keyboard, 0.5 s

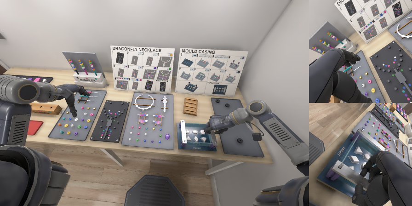R 304 609 261, -2 100 -1, -100 -2 5, 9, tips 17 30 107, 18 62 108, 7 45 63, -10 43 56, -22 41 51. L -333 434 328, 0 100 0, -9 0 -100, 96, tips 15 12 123, 21 -106 124, 4 -106 125, -13 -107 122, -28 -104 102. Base. Camera 664, 0 80 61, 100 0 0

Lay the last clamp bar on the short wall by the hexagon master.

R> f1 z8 thumb -1 -10 3 index -2 13 4
